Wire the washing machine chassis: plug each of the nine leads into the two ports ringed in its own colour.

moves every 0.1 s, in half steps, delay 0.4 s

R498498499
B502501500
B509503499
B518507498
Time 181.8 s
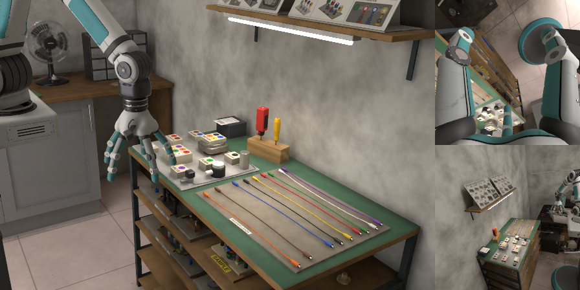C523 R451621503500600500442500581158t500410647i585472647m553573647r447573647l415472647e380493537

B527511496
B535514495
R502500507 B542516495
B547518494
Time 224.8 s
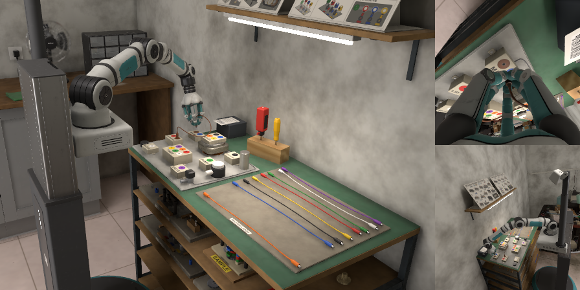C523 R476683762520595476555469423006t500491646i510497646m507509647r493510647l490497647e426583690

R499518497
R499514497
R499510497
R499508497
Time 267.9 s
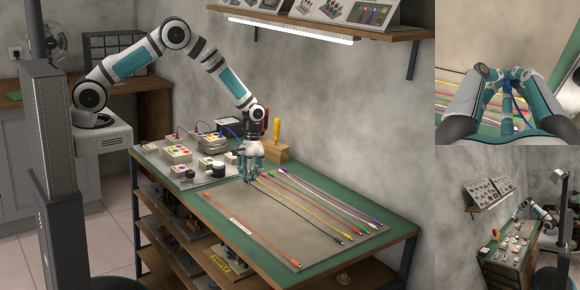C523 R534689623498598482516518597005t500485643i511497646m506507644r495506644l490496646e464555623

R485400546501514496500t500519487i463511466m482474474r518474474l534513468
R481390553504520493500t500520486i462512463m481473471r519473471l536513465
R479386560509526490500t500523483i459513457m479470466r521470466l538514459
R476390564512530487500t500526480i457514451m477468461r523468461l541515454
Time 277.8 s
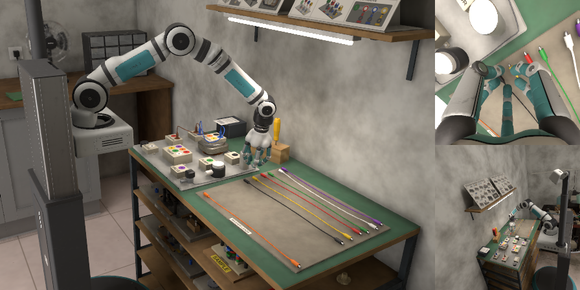C523 R541685648489598515556519420028t500478647i521493647m513518647r487518646l479493647e467560625

hold
hold
R501520498501502498500
R501540498501504498500
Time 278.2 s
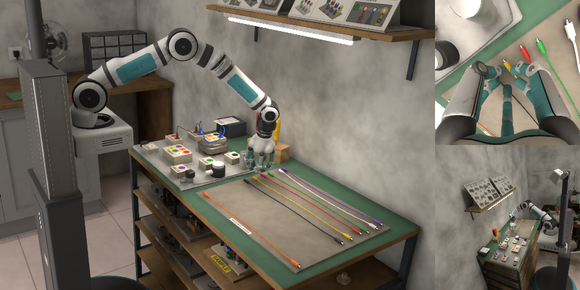C523 R543688646489598515556518419028t500478647i521493647m513518647r487518646l479493647e469564624

R501544498
R500534500
R498524499
R496518499
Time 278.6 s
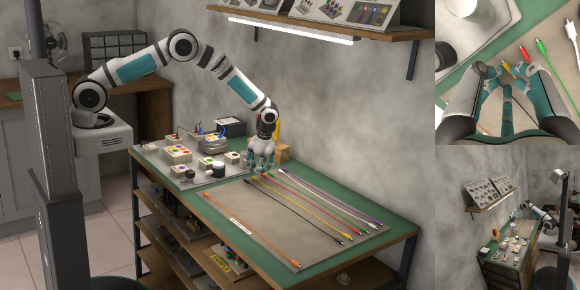C523 R543691645490598515555518419028t500478647i521493647m513518647r487518646l479493647e470565624

R498510499
R498506499
R497504501
R495504503
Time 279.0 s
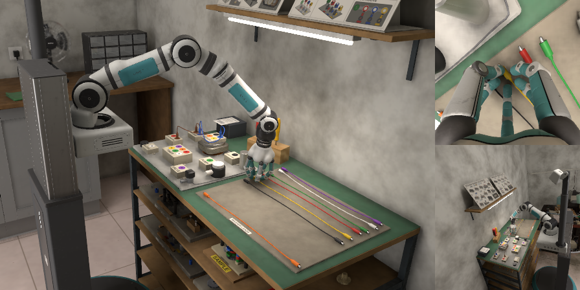C523 R543698646490598515554518418028t500478647i521493647m513518647r487518646l479493647e472570624

R494504506
R492504506
hold
Rt500498501
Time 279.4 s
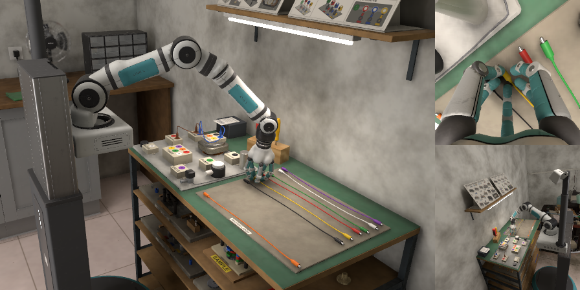C523 R543699646490598516554518418027t500479646i521493647m513518647r487518646l479493647e473571624

Rt500497502
hold
hold
R496500501l501501500
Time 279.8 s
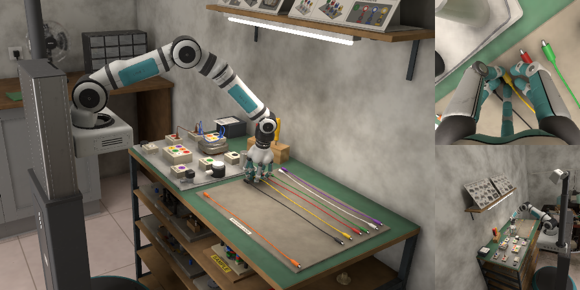C523 R543699647490598516554518418027t500480646i521493647m513518647r487518646l479493647e472571625

R495500503t500499500i496501500m498497500r502497500l504502500
R494500505t500500499m497496500r503497500l505502500
R494500505t500501499i495502500m497496500r503497500l505502500
R495498503i495502500m497496500r503496500l506502500
